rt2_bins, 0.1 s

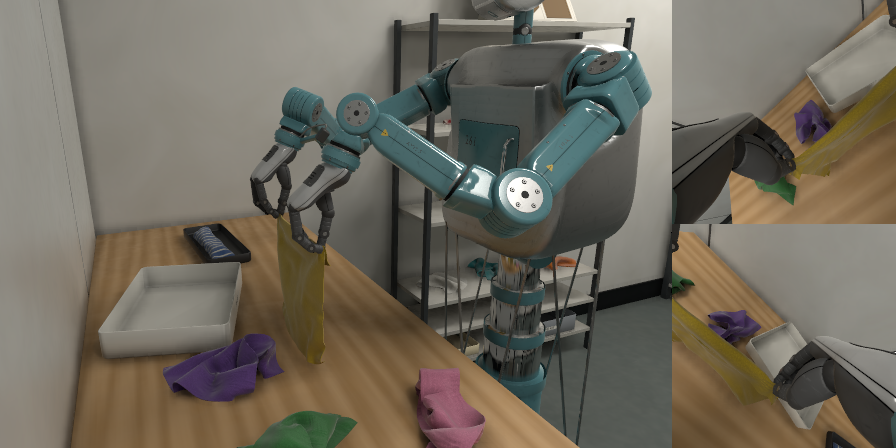R 561 -111 249, -18 0 -98, 98 0 -18, 0, tips 15 44 122, 19 56 125, 4 53 123. L 561 130 249, -17 0 -99, -99 0 17, 0, tips 16 -44 123, 20 -57 125, 4 -52 123. Base. Camera 849 914 532, -36 -89 -29, -92 38 -2

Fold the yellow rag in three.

0 123 128 119 130 126 128 255 128 128 128 128 128 128 128 128 128 123 128 119 128 126 128 255 128 128 128 128 128 128 128 128 128 128 128 128
